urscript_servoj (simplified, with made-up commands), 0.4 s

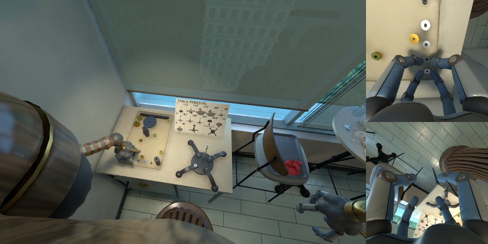R joints 107 89 -128 134 60 -65 -55, 305 -499 1284, 0 0 -100, 0 100 0, 80, tips 0 -50 179, 50 0 179, 0 50 179, -50 0 179. L joints 96 53 -133 80 49 -50 67, 375 531 936, -1 -1 -100, -61 -79 1, 34, tips 0 27 179, 27 0 179, 0 -26 179, -27 0 179. Torso joints 820. Base. Camera 101 22 2052, 52 17 -84, 31 -95 0
right: servoj([1.8627, 1.5464, -2.2381, 2.3444, 1.0506, -1.1314, -0.9615])
right: rq_move(151)
right: set_thumb([0.000, -0.050, 0.179])
right: set_index([0.050, 0.000, 0.179])
right: set_middle([0.000, 0.050, 0.179])
right: set_ring([-0.050, 0.000, 0.179])
left: servoj([1.6698, 0.9191, -2.3242, 1.3987, 0.8638, -0.8794, 1.1672])
left: rq_move(211)
left: set_thumb([0.000, 0.027, 0.179])
left: set_index([0.027, 0.000, 0.179])
left: set_middle([0.000, -0.026, 0.179])
left: set_ring([-0.027, 0.000, 0.179])
set_torso([0.820])
set_base([0.000, 0.000, 0.0000])

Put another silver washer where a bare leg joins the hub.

right: servoj([1.8618, 1.5460, -2.2380, 2.3433, 1.0514, -1.1315, -0.9617])
left: servoj([1.6606, 0.8896, -2.3233, 1.3462, 0.8521, -0.8494, 1.1523])
left: set_index([0.026, 0.000, 0.179])
set_base([0.000, 0.000, -0.0003])
